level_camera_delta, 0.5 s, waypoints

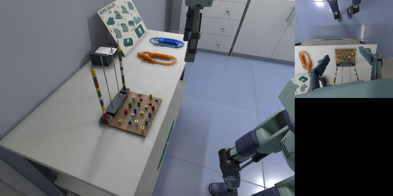R 118 248 469, 0 100 0, -12 0 -99, 112. Camera 1379, -1 70 72, 100 1 0

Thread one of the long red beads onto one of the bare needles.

R431576507504508518417
